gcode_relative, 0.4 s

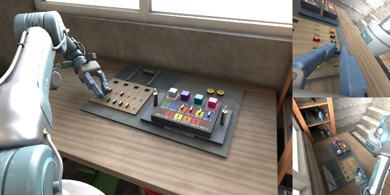R 519 232 49, -39 -82 -42, -92 35 18, 16. Base. Camera -29 -254 559, 71 37 -60, 44 -90 -4

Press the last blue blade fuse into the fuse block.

G91 G1 X1.0 Y-0.5 Z-5.2 A1.3 B-0.1 C0.5 S14.5
